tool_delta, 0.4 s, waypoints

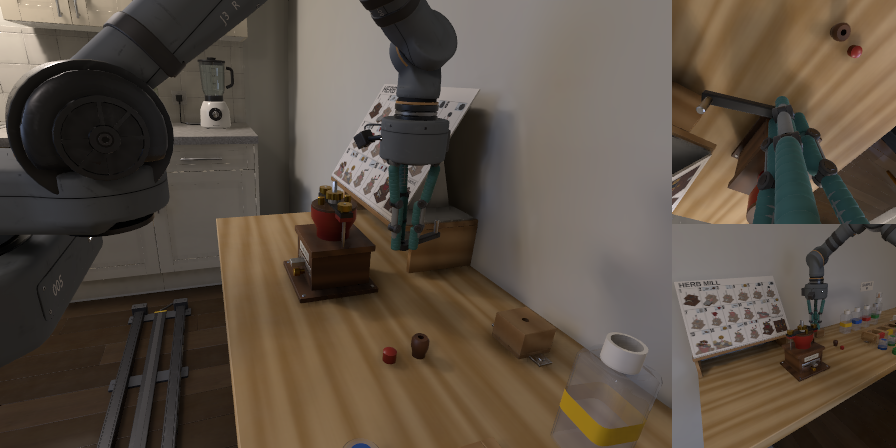R 123 247 586, 1 100 0, 13 0 -99, 19. Base. Camera 381, 1 36 93, 100 -4 0

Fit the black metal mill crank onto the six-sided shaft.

R459455414500499554481
